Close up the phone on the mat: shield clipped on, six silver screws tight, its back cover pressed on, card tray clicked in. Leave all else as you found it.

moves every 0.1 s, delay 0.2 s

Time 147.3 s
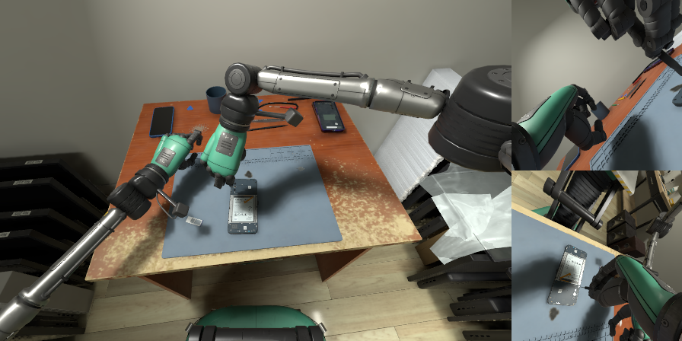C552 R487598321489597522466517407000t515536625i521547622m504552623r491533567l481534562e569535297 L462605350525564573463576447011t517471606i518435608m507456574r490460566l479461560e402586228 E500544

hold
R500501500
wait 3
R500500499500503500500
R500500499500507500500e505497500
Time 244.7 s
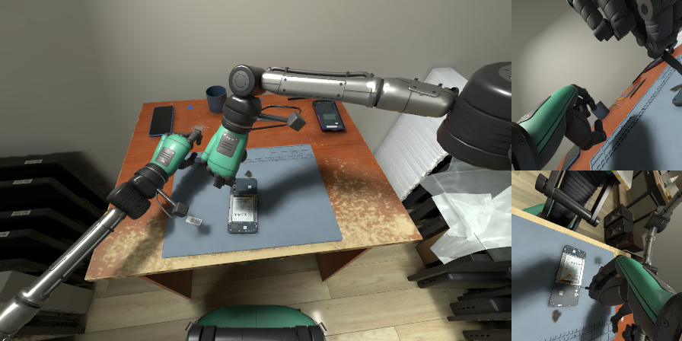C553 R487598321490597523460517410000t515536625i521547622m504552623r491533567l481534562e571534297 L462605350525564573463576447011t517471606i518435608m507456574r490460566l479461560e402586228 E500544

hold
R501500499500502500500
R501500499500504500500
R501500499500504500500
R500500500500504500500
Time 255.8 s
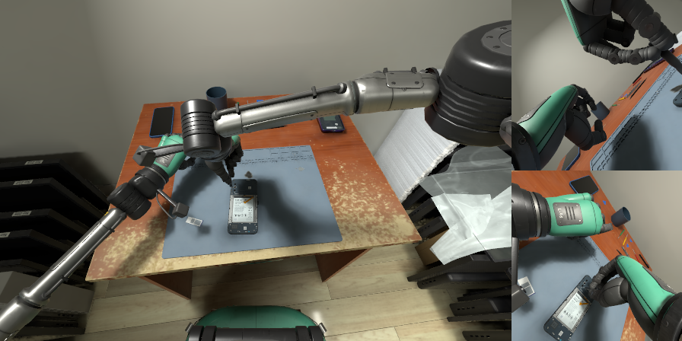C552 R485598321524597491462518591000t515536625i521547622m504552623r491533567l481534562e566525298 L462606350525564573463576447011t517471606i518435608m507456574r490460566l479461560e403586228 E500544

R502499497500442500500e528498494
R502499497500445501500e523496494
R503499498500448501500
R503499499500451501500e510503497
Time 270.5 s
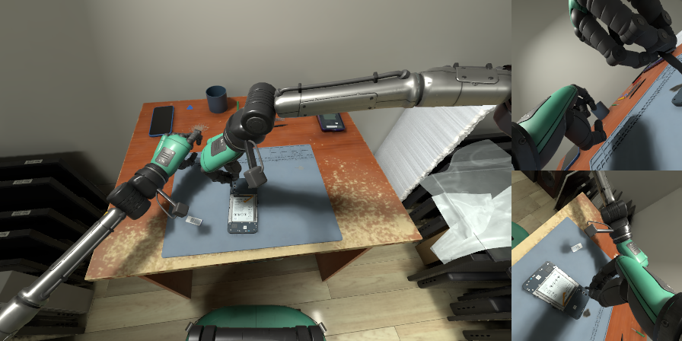C553 R486599320518597518402517503000t515536625i521547622m504552623r491533567l481534562e579524295 L462605350525564573463576447011t517471606i518435608m507456574r490460566l479461560e402586228 E500544

R499500501500519500500
R499500501500519500500
R499500501500519500500
R499500500500517500500e495497501
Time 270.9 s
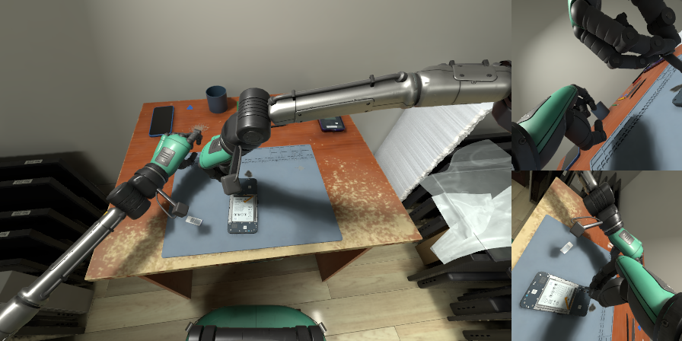C552 R486599320522597512406517529000t515536625i521547622m504552623r491533567l481534562e578523295 L462605350525564573463576447011t517471606i518435608m507456574r490460566l479461560e402586228 E500544

R499500500500513500500
hold
R500500500500502500500
hold
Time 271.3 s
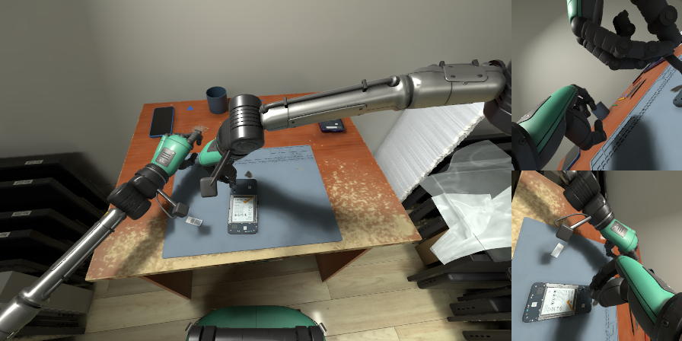C552 R485599320524597508413517546000t515536625i521547622m504552623r491533567l481534562e576523296 L462605350525564573463576447011t517471606i518435608m507456574r490460566l479461560e402586228 E500544

hold
R500499500500501500500
R500498500
R500497500500498500500
R501497500500492500500
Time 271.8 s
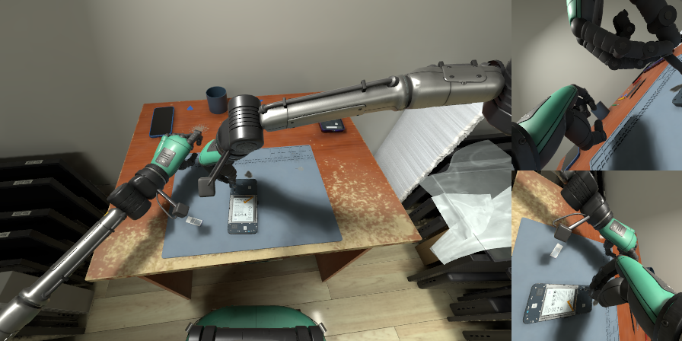C552 R485599321524597508413517547000t515536625i521547622m504552623r491533567l481534562e576522296 L462605350525564573463576447011t517471606i518435608m507456574r490460566l479461560e402586228 E500544

R501498499500483500500
R502498498500473500500
R502499498500463500500
R503499499500455500500
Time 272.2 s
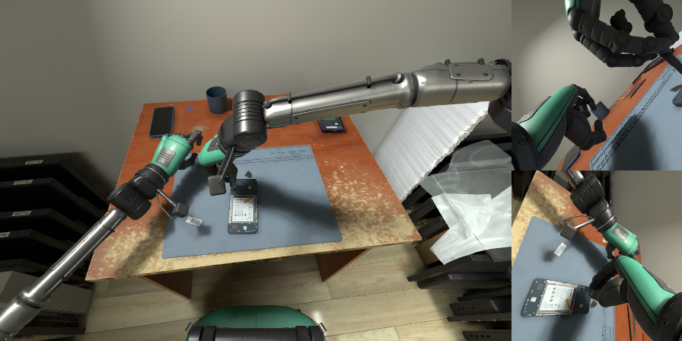C552 R486598320521597514404518521000t515536625i521547622m504552623r491533567l481534562e578523295 L462605350525564573463576447011t517471606i518435608m507456574r490460566l479461560e402586228 E500544

R503500499500451500500
R503500499500450500500e498517501
R503500500500449500500
R503500500500448500500
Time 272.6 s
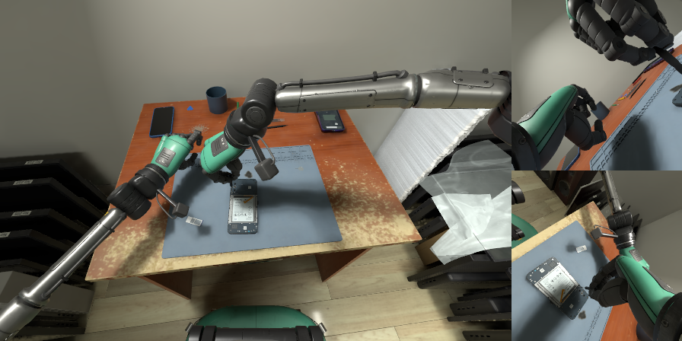C552 R486598320510597523408518465000t515536625i521547622m504552623r491533567l481534562e580528295 L462605350525564573463576447011t517471606i518435608m507456574r490460566l479461560e402586228 E500544

R503500500500447500500e479513505
R503500501500448501500
R502500502500454501500
R502500502500462500500e475501504
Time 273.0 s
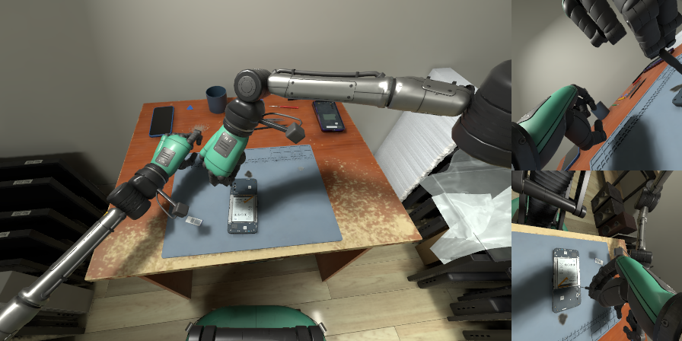C552 R487598321492597524454517413000t515536625i521547622m504552623r491533567l481534562e572533297 L462605350525564573463576447011t517471606i518435608m507456574r490460566l479461560e402586228 E500544

R501500501501478499500
R500500501501494499500
R501502500500505499500
R501502500500508500500
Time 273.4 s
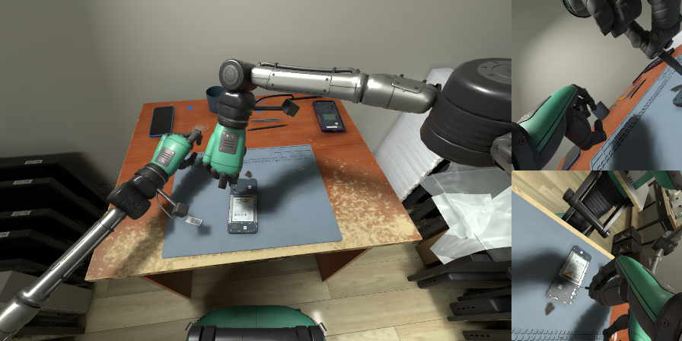C552 R487598321484597520486517403000t515536625i521547622m504552623r491533567l481534562e566534297 L462605350525564573463576447011t517471606i518435608m507456574r490460566l479461560e402586228 E500544

R500501500500508500500
R500500499500506500500
R499500499500504500500
hold
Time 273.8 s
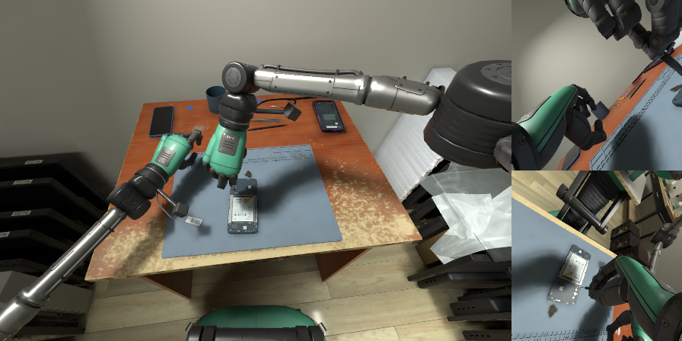C552 R487598321487597521475517405000t515536625i521547622m504552623r491533567l481534562e567534297 L462605350525564573463576447011t517471606i518435608m507456574r490460566l479461560e402586228 E500544

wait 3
R501500500
R501501500
hold
hold
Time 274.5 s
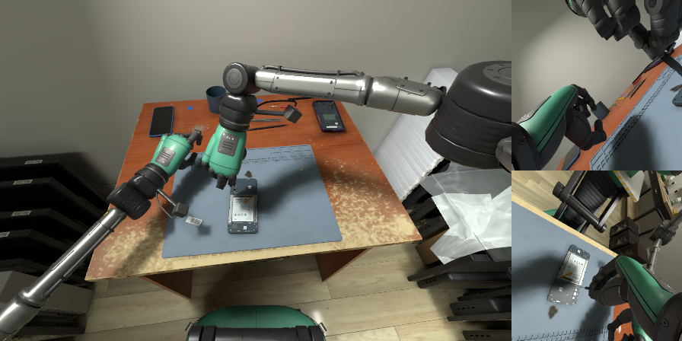C552 R487599321487597521474517405000t515536625i521547622m504552623r491533567l481534562e568534297 L462605350525564573463576447011t517471606i518435608m507456574r490460566l479461560e402586228 E500544

hold
R500499500
R500498500
R499498500500502500500
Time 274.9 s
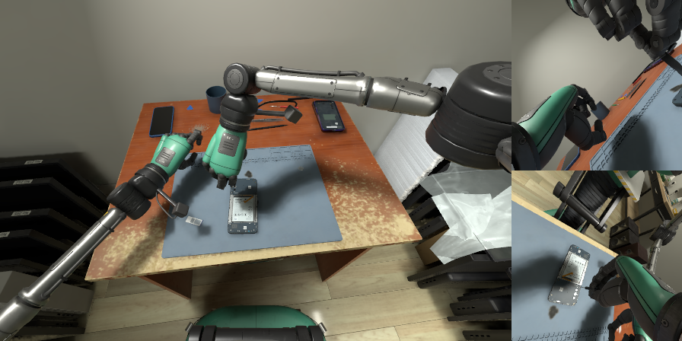C552 R487599321487597521474517405000t515536625i521547622m504552623r491533567l481534562e568534297 L462605350525564573463576447011t517471606i518435608m507456574r490460566l479461560e402586228 E500544

R499499499500504500500
R500500499500505500500
R500500499500504500500
R500500500
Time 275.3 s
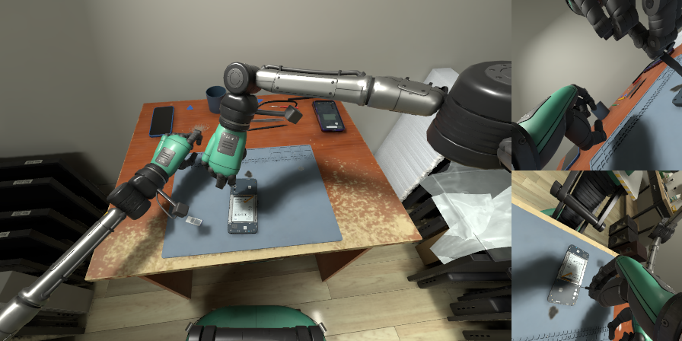C552 R487598321488597522470517406000t515536625i521547622m504552623r491533567l481534562e569534297 L462605350525564573463576447011t517471606i518435608m507456574r490460566l479461560e402586228 E500544

hold
hold
R500499500500502500500
R500499500500504500500
R500500500500505500500
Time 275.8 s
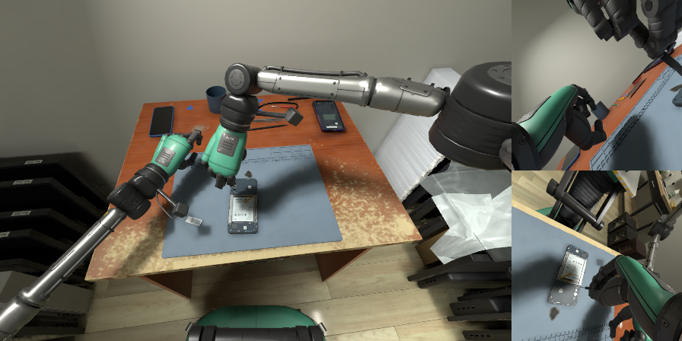C552 R487599321488597522469517407000t515536625i521547622m504552623r491533567l481534562e569534297 L462605350525564573463576447011t517471606i518435608m507456574r490460566l479461560e402586228 E500544

R500500499500504500500
hold
hold
hold
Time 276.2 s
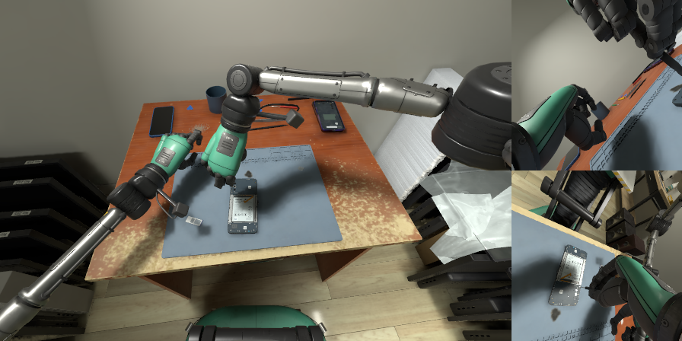C552 R487599321489597522463517409000t515536625i521547622m504552623r491533567l481534562e570534297 L462605350525564573463576447011t517471606i518435608m507456574r490460566l479461560e402586228 E500544

R499500500501502500500
R499499500500504500500
R500499500500505500500
R500500500500504500500
hold
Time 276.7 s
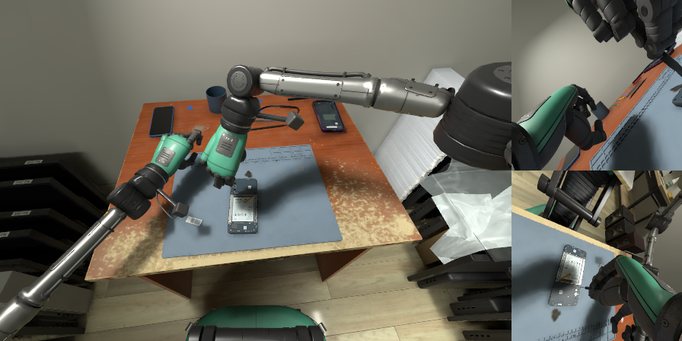C552 R487598321491597523459517410000t515536625i521547622m504552623r491533567l481534562e571534297 L462605350525564573463576447011t517471606i518435608m507456574r490460566l479461560e402586228 E500544

hold
hold
R500499499500502500500
R500499499500504500500
R500499499500505500500
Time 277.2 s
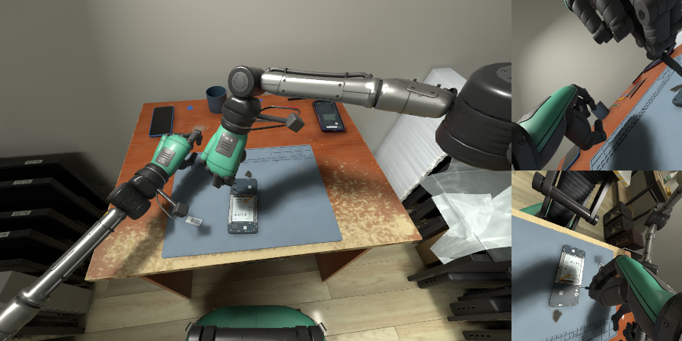C552 R487599321491597523458518411000t515536625i521547622m504552623r491533567l481534562e571534297 L462605350525564573463576447011t517471606i518435608m507456574r490460566l479461560e402586228 E500544

R500500500500504501500e503496500
Re502496500
R500500500500501500500
hold
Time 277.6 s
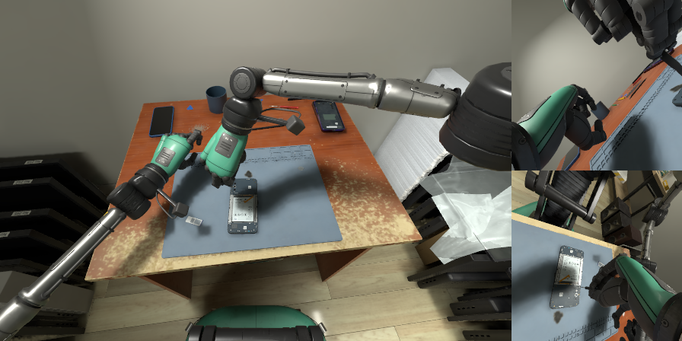C552 R487599321492597524452517414000t515536625i521547622m504552623r491533567l481534562e572533296 L462605350525564573463576447011t517471606i518435608m507456574r490460566l479461560e402586228 E500544

hold
hold
R500500500
hold
R500501500
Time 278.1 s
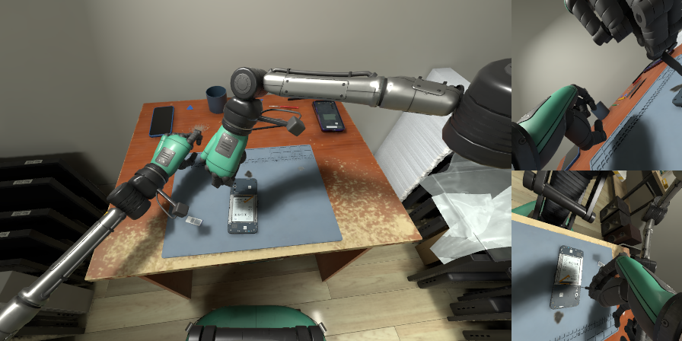C552 R487599321492597524452517414000t515536625i521547622m504552623r491533567l481534562e572533297 L462605350525564573463576447011t517471606i518435608m507456574r490460566l479461560e402586228 E500544

hold
hold
hold
R500500499500504500500
R500500499500509500500
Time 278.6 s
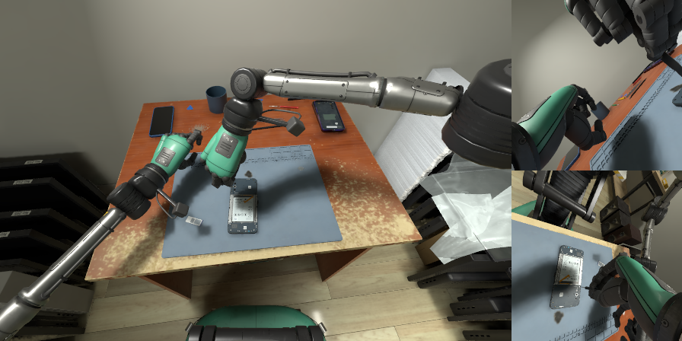C552 R487599321492597524452517414000t515536625i521547622m504552623r491533567l481534562e572533297 L462605350525564573463576447011t517471606i518435608m507456574r490460566l479461560e402586228 E500544

R500500499500515500500
R500500499500518500500
R499500499500519500500
R499500499500519500500
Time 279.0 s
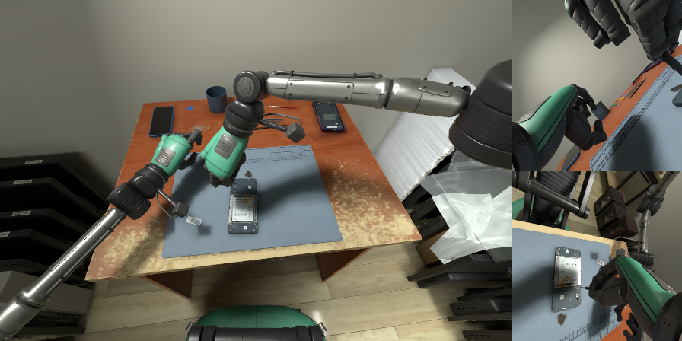C552 R487599320497597525437518424000t515536625i521547622m504552623r491533567l481534562e575533296 L462605350525564573463576447011t517471606i518435608m507456574r490460566l479461560e402586228 E500544

R499500499500520500500e508493498
R498500499500520500500
R498500500500519501500
R499500500500519501500
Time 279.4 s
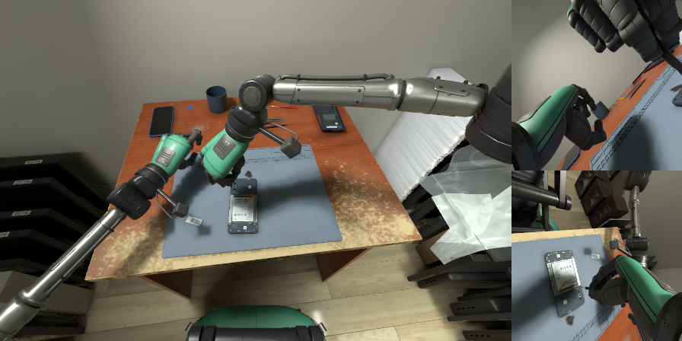C552 R487599320504597525419518444000t515536625i521547622m504552623r491533567l481534562e578530295 L462605350525564573463576447011t517471606i518435608m507456574r490460566l479461560e402586228 E500544

R499500500500519500500e504490499
R498500500500520500500
R498500500500520500500
R499500500500520500500
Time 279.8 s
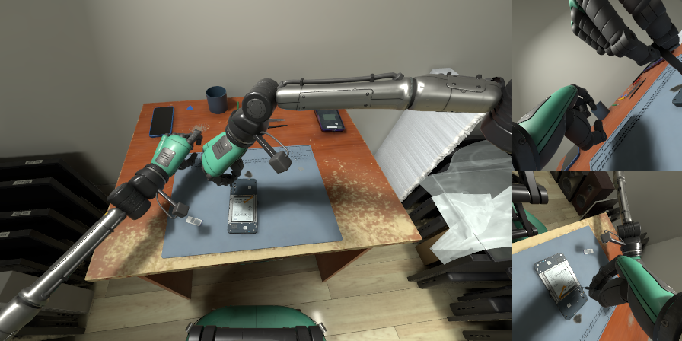C552 R486599320510597523407517468000t515536625i521547622m504552623r491533567l481534562e580527295 L462605350525564573463576447011t517471606i518435608m507456574r490460566l479461560e402586228 E500544

R499500500500519500500
R498500501500519500500e496489501
R498500500500519500500
R499500500500520500500
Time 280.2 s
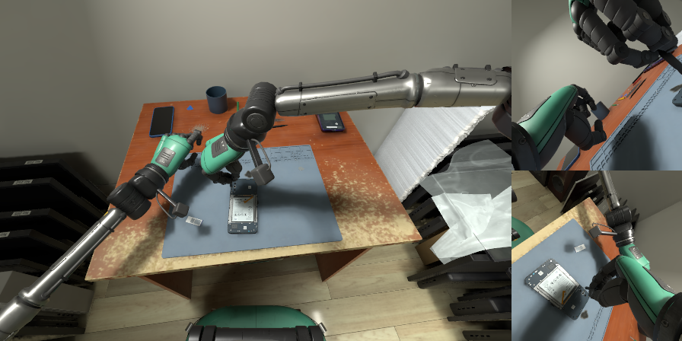C552 R486599320516597520402517494000t515536625i521547622m504552623r491533567l481534562e579524295 L462605350525564573463576447011t517471606i518435608m507456574r490460566l479461560e402586228 E500544

R499500500500520500500
R499500501500519500500
R499500501500517500500
R499500501500513500500
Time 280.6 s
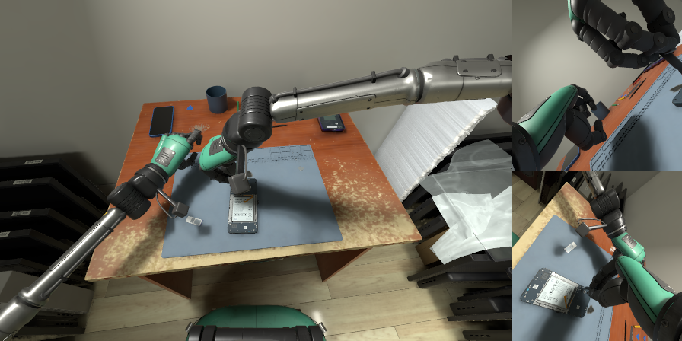C552 R486599320521597514404517523000t515536625i521547622m504552623r491533567l481534562e578521295 L462605350525564573463576447011t517471606i518435608m507456574r490460566l479461560e402586228 E500544

R499500500500508500500
hold
hold
hold
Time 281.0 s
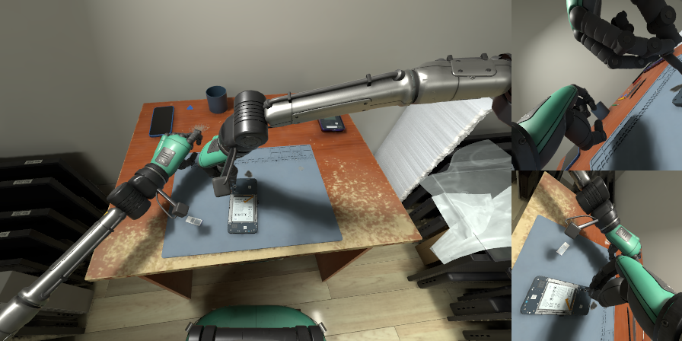C552 R486599320523597512407518533000t515536625i521547622m504552623r491533567l481534562e577521295 L462605350525564573463576447011t517471606i518435608m507456574r490460566l479461560e402586228 E500544

R500500500500504500500e498497500
R500500500500509500500e498496500
R499500501500514501500
R499501501500517500500
R499500501500519500500
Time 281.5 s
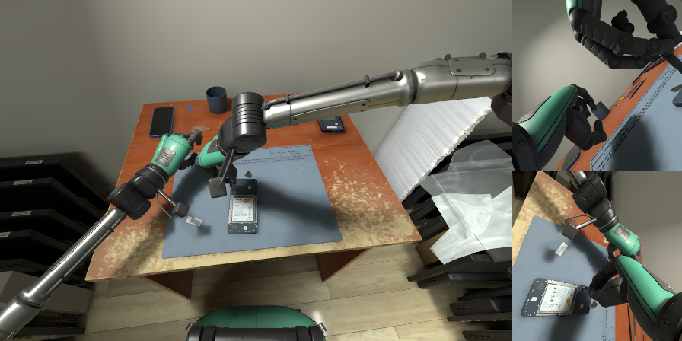C552 R485599320523597510410517540000t515536625i521547622m504552623r491533567l481534562e575520296 L462605350525564573463576447011t517471606i518435608m507456574r490460566l479461560e402586228 E500544

R499500501500519500500
R499500501500519500500
R499500501500519500500e491498502
R500500501500519500500
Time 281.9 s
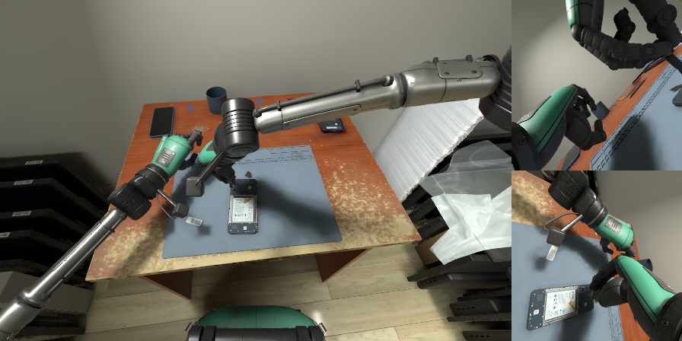C552 R485599321525597503425517564000t515536625i521547622m504552623r491533567l481534562e572521297 L462606350525564573463576447011t517471606i518435608m507456574r490460566l479461560e402586228 E500544

R500500502500519500500
R499500501500519500500
R500500501500519500500
R500501501500519500500
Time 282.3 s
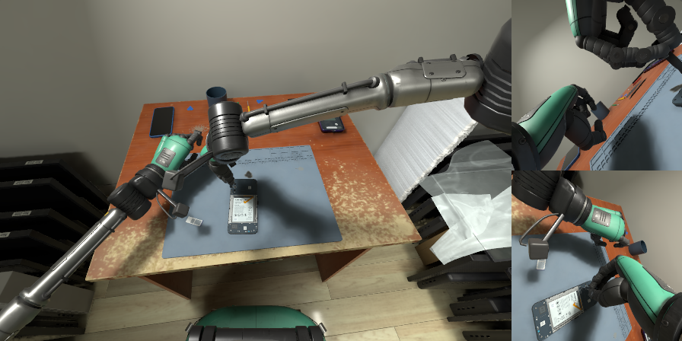C552 R485599321525597497442517580000t515536625i521547622m504552623r491533567l481534562e568522297 L462606350525564573463576447011t517471606i518435608m507456574r490460566l479461560e402586228 E500544

R500500502500518500500
R500500501500516500500e490498501
R500500501500512500500
R500500501500507499500
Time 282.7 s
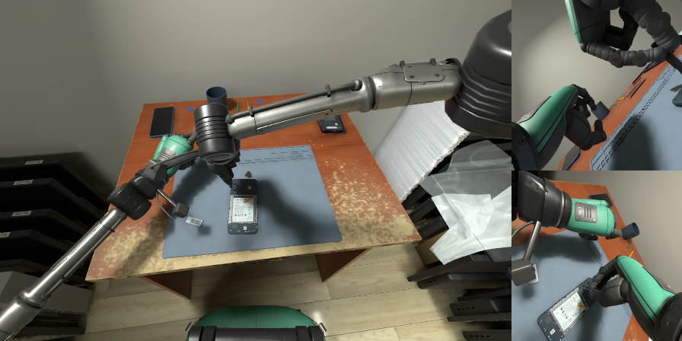C552 R485599321523597490467517593000t515536625i521547622m504552623r491533567l481534562e564522298 L462606350525564573463576447011t517471606i518435608m507456574r490460566l479461560e402586228 E500544

hold
hold
hold
R501500500500504500500
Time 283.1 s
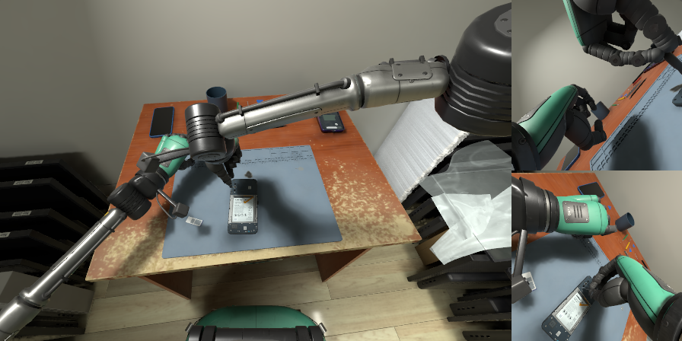C552 R485599322523597489473517595000t515536625i521547622m504552623r491533567l481534562e562522298 L462606350525564573463576447011t517471606i518435608m507456574r490460566l479461560e402586228 E500544

R501500500500509501500
R501500501500515501500
R500500501500518500500
R500500501500519500500
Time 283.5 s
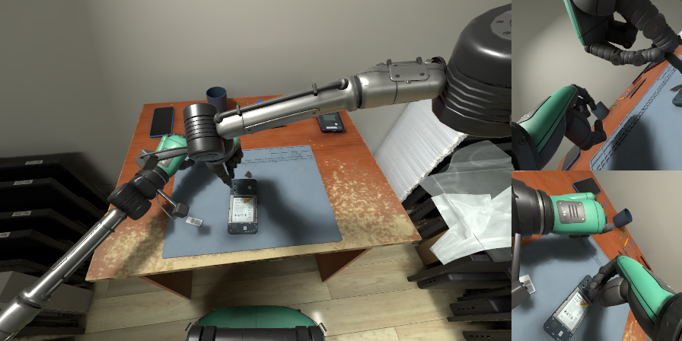C552 R485599322520597486484517597000t515536625i521547622m504552623r491533567l481534562e561523298 L462606350525564573463576447011t517471606i518435608m507456574r490460566l479461560e402586228 E500544

R500500501500519500500
R501500501500519500500
R501500501499519500500e490502500
R501500501499518500500
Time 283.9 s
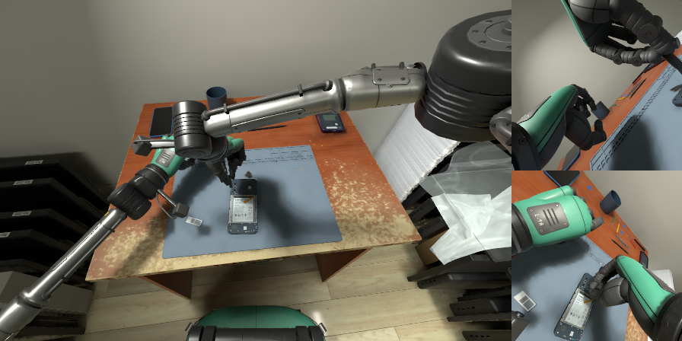C552 R485599322516597482510517598000t515536625i521547622m504552623r491533567l481534562e557525299 L462606350525564573463576447011t517471606i518435608m507456574r490460566l479461560e403586228 E500544

R501500501500518499500
R501500501500519499500
R501500501500519500500
R501500501500519500500
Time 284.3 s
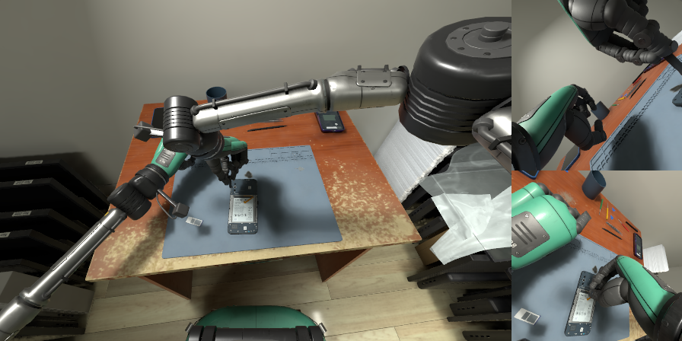C552 R485599322510597477538517591000t515536625i521547622m504552623r491533567l481534562e553526298 L462606350525564573463576447011t517471606i518435608m507456574r490460566l479461560e402586228 E500544

R501500500500518500500
R501500500500516500500
R501500501500513500500e494500500
hold
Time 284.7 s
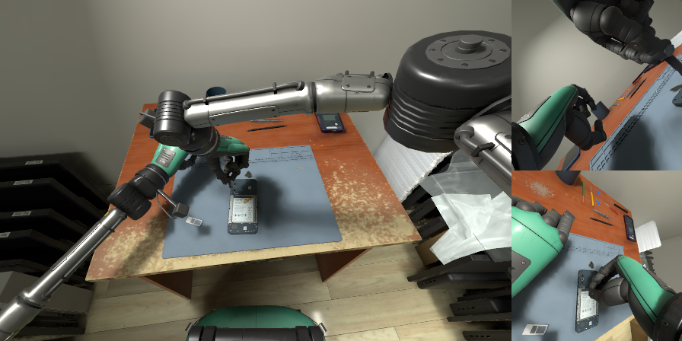C552 R485599323505597476557517580000t515536625i521547622m504552623r491533567l481534562e550529298 L462606350525564573463576447011t517471606i518435608m507456574r490460566l479461560e402586228 E500544

hold
R500499500500500500500
hold
R500500499
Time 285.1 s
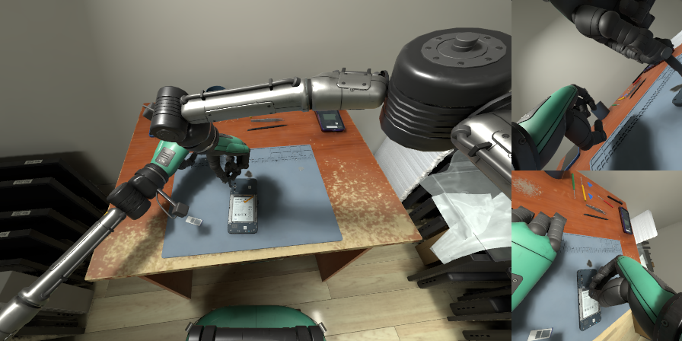C552 R486599323504597475562517577000t515536625i521547622m504552623r491533567l481534562e549528298 L462605350525564573463576447011t517471606i518435608m507456574r490460566l479461560e402586228 E500544

R500500499500501500500
R501498500500502500500
R501497500500500500500
R501497500500495500500
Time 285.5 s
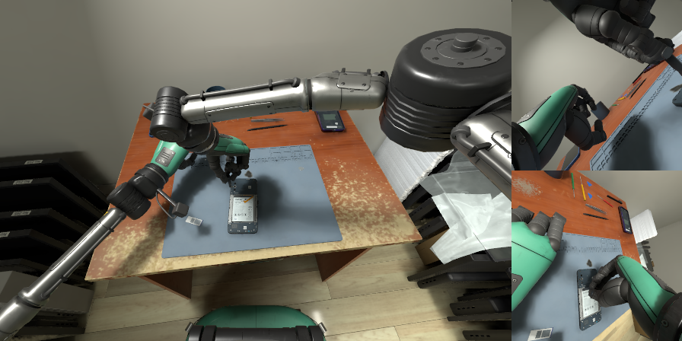C552 R486599323503597475563517576000t515536625i521547622m504552623r491533567l481534562e549528298 L462605350525564573463576447011t517471606i518435608m507456574r490460566l479461560e402586228 E500544

R499498499500486500500
R498498499500476500500
R498499499500464500500
R498499498501453500500e523488500
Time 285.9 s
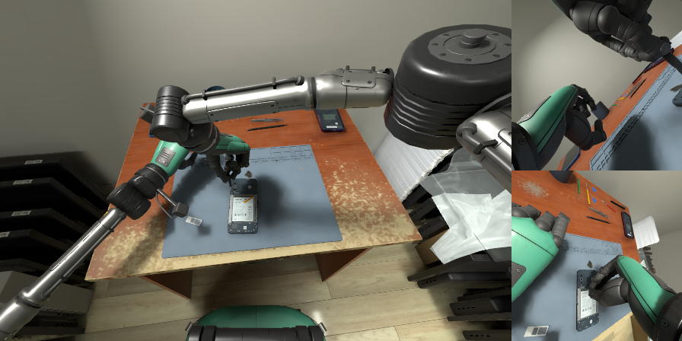C552 R485598322509597476543518588000t515536625i521547622m504552623r491533567l481534562e551526298 L462605350525564573463576447011t517471606i518435608m507456574r490460566l479461560e402586228 E500544

R499499497501446500500
R499499496500444500500e532488498
R500501495500443500500e533492497
R500500496500443500500e533493496
